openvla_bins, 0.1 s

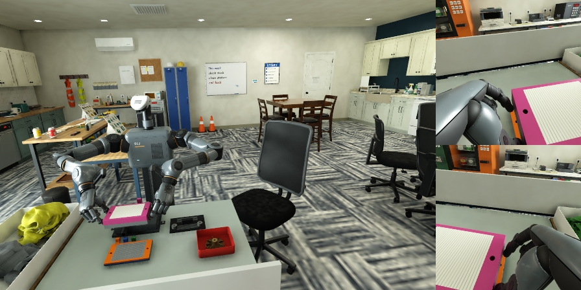R -478 308 962, 55 79 28, -2 34 -94, 28, tips 16 16 123, 26 77 125, 6 44 75, -13 40 67. L -278 293 984, -47 87 15, -26 -31 92, 28, tips 16 -16 123, 26 -77 125, 6 -44 75, -13 -40 67. Base. Camera 1491, -4 -96 -28

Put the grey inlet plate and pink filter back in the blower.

126 123 141 129 126 126 75 128 128 128 128 128 128 128 128 128 128 128 128 125 123 141 128 125 129 74 128 128 128 128 128 128 128 128 128 128 128 128 128 128 128
